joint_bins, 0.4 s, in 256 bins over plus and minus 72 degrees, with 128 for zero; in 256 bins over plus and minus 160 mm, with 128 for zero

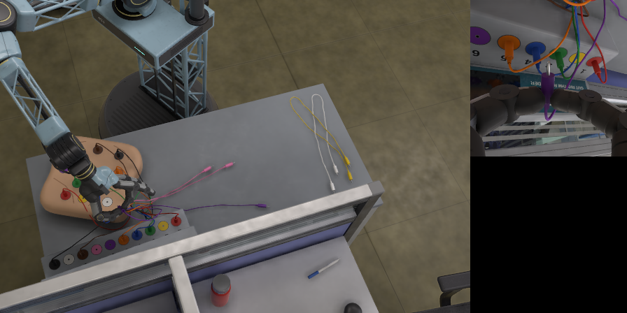R joints 10 74 79 94 -57 47 -104, 626 553 210, -12 57 -81, -99 2 16, 4, tips 0 -16 157, 30 99 174, 0 12 160, -30 99 174. Torso joints 543. Base. Camera 952 1186 1811, -39 -28 -88, -67 74 6

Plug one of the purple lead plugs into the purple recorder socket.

123 148 142 101 141 148 83 0 128 128 128 128 128 128 128 128 128 128 128 128 128 128 128 128
